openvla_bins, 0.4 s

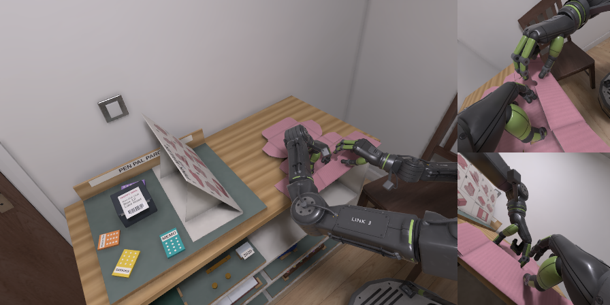R 422 11 1019, -52 15 84, -56 -80 -21, 35, tips 15 20 125, 24 70 125, 6 70 125, -10 40 66, -21 39 59. L 348 51 1050, 16 77 62, -79 48 -39, 62, tips 15 -8 124, 23 -85 125, 6 -85 125, -10 -40 66, -22 -40 59. Base. Camera 785, -12 -75 -66

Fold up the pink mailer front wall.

128 128 128 128 128 128 117 128 131 128 128 128 128 128 128 128 128 128 128 128 128 128 128 128 128 128 128 128 165 128 128 128 128 128 128 128 127 128 128 128 128 128 128 128 128 128 128
